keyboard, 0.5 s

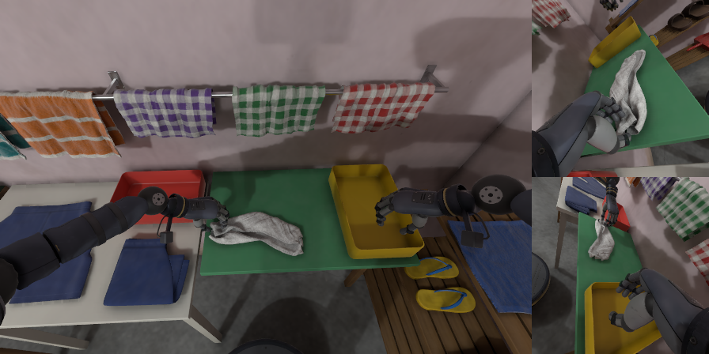R 323 551 300, 0 100 0, -85 0 53, 37, tips 15 21 124, 21 74 125, 4 73 125, -13 74 122, -28 76 109. L -161 689 372, 12 99 4, -95 12 -30, 31, tips 15 -24 124, 21 -70 125, 4 -70 125, -13 -71 121, -28 -73 109. Base. Head 0 50. Camera 1533, 0 77 64, 100 0 0

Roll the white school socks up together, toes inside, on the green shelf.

L> a7 r10 s3 j1 z11 thumb 0 2 0 index 0 -2 0 middle 0 -3 0 ring 0 -2 0 little 0 -3 0
